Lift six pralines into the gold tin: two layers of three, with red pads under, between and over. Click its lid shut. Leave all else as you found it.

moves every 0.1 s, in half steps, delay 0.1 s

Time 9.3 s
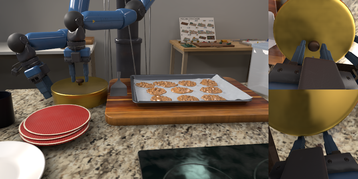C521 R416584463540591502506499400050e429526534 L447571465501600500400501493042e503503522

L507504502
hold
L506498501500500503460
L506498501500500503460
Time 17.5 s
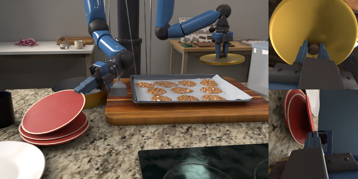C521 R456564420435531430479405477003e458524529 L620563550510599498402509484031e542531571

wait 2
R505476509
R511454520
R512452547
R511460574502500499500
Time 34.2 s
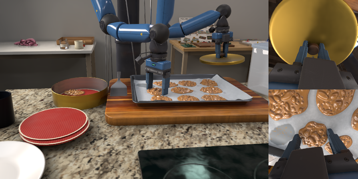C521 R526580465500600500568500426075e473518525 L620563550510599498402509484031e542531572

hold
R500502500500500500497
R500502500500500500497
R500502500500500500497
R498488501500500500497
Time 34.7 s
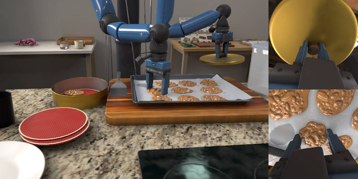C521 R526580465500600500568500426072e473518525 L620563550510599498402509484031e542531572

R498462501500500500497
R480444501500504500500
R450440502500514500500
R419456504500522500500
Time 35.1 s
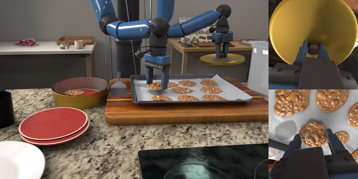C521 R523572465500600500566500425071e470520526 L620563549510600498402509484031e542531572

R395482508500528500500
R383498508500532500500
R381502506500534500500
R381502506501534502500
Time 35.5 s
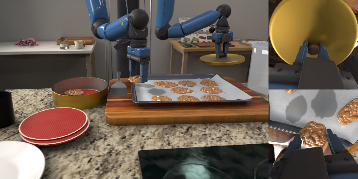C521 R500568466501600499548499412071e457526534 L620563549510599498402509484031e542531572

R384502507501532502500
R387502507501532502500
R389502506501532502500
R401502505498528501500
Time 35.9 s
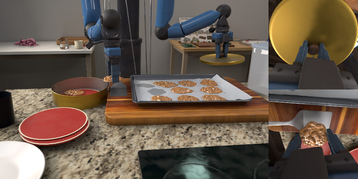C521 R475568468501600500525500403071e448529542 L620563549510599498402509484031e542531572

R427502505498520501500
R457502504501512502500
R483500501
hold
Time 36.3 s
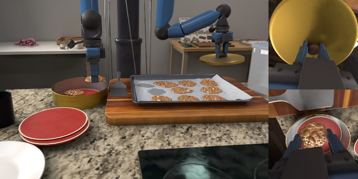C521 R461568469501600500512499401071e445530545 L620563550510599498402509484031e542531572

hold
hold
R498526501
R499554498
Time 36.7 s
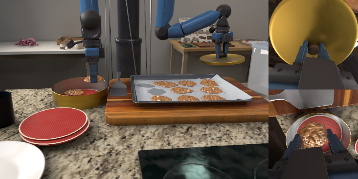C521 R461568469500600500512500401071e445530545 L620563549510599498402509484031e542531572

R500566500
R500566500
R500552500
R500532500497500500509
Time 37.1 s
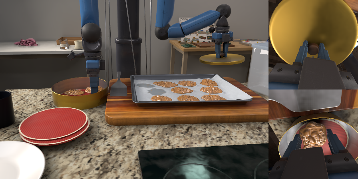C521 R461584469500600500512500401071e445530547 L620563549510599498402509484031e542531572

R500516500
R500504500500500500500
hold
hold
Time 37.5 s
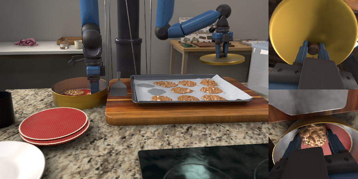C521 R461587468500600500512500401075e445530547 L620563550510599498402509484031e542531572

R500500500
hold
hold
R500472500
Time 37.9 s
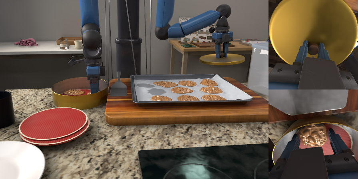C521 R461587468500600500512500401080e445530547 L620563549510599498402509484031e542531572

R500442500500500500503
R507422497500504500500
R522416492500510500500
R558442479500526500500
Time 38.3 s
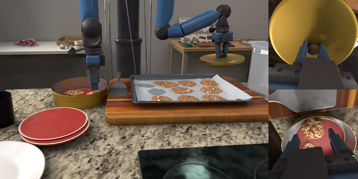C521 R462573468500600499509499400080e445530546 L620563550510599498402509484031e542531572

R592476467500540500500
R608494461502546499500
R611500459502548499500
R612502458500550500500
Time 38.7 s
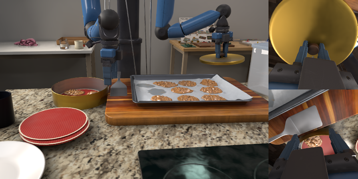C521 R482568461500600500479500402083e451527535 L620563549510599498402509484031e542531572

R611500459500550500500
R609500460499550498500
R609502460499550498500
R607502460499548498500
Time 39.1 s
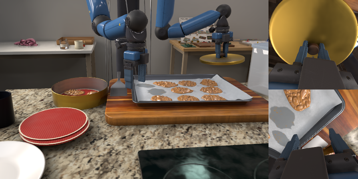C521 R507568452499600500444499417083e464520521 L620563549510599498402509484031e542531572

R601500462499544498500
R581500470499536498500
R555500479499524498500
R525500490500512497500
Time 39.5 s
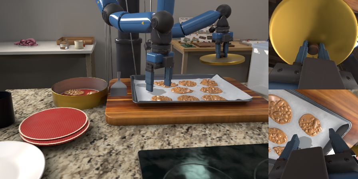C521 R527569444499600500422499438083e479507509 L620563549510599498402509484031e542531572

hold
R497500500499500498500
hold
R500502500500498500497
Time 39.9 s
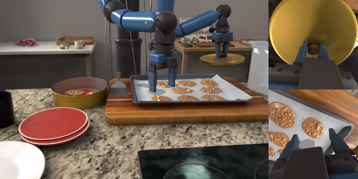C521 R528569443500600500420500440083e481504507 L620563550510599498402509484031e542531572

R500512500500488500500
R498524501500478500500
R497532503500474500500
R496534501499476498497
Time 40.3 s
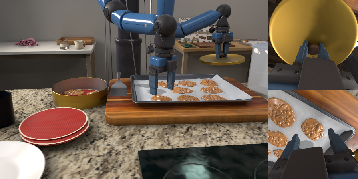C521 R528573444500600500427500431080e481504507 L620563549510599498402509484031e542531572

R497534500500486500500
R498530501500494500500
R500518500
R500510500500500500497
